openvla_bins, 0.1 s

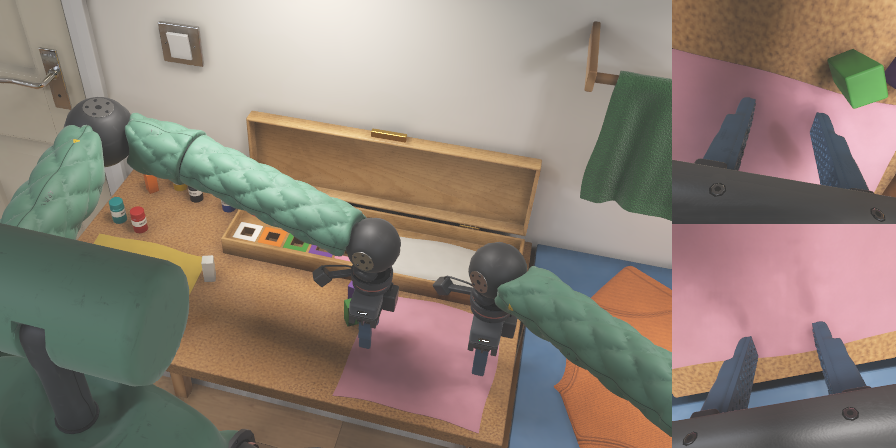R 250 227 1312, 0 75 66, 29 -64 72, 46. L 59 188 1356, 0 74 67, 29 -64 71, 46. Base. Camera 1882, 0 -74 -67

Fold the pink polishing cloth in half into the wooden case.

128 132 131 128 128 128 107 128 131 131 128 128 128 108 128 128 128
